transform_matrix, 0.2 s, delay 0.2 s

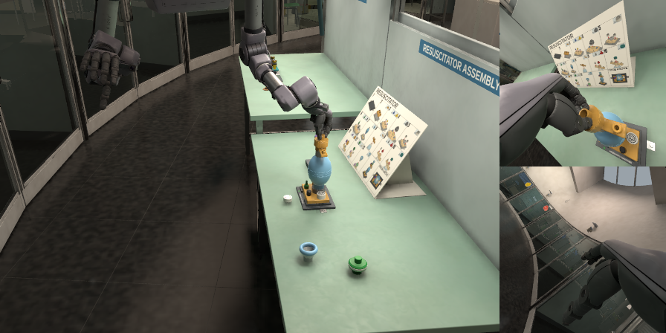R 450 -343 611, 69 -31 -65, 71 12 69, 96, tips 15 -12 123, 26 105 124, 5 106 125, -16 106 122, -40 102 103. L 204 408 271, -1 0 -100, 42 -91 0, 13, tips 16 -31 124, 22 -60 125, 5 -59 125, -12 -43 56, -28 -41 51. Base. Camera 1490 -433 916, -82 35 -45, 40 91 -2
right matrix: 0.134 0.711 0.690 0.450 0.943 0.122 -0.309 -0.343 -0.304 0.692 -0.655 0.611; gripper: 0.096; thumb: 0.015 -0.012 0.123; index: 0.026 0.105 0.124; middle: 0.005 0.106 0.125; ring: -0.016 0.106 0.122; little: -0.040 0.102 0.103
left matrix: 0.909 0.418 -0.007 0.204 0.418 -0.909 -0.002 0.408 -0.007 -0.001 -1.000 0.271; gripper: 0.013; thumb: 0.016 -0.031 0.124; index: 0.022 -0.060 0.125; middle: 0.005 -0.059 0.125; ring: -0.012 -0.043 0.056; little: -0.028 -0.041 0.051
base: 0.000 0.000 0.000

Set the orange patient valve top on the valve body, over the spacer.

right matrix: 0.134 0.711 0.690 0.450 0.943 0.122 -0.309 -0.344 -0.304 0.692 -0.655 0.610
left matrix: 0.914 0.406 -0.003 0.204 0.406 -0.914 0.000 0.408 -0.002 -0.001 -1.000 0.269; gripper: 0.000; thumb: 0.018 -0.054 0.116; index: 0.021 -0.045 0.120; middle: 0.005 -0.051 0.121; little: -0.028 -0.041 0.050
